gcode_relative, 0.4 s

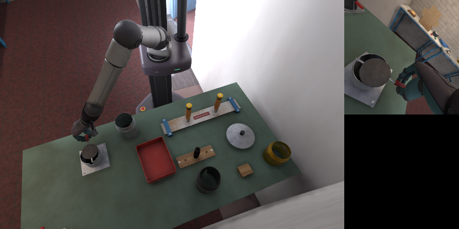R 436 -444 77, -2 0 -100, 18 -98 0, 10, tips 14 33 124, 23 57 125, 6 58 125, -10 43 56, -22 42 51. Base. Camera 926 -69 987, -51 8 -86, 18 98 -2

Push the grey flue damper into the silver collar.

G91 G1 X0.0 Y0.0 Z0.0 A0.0 B0.0 C0.0 S0.0
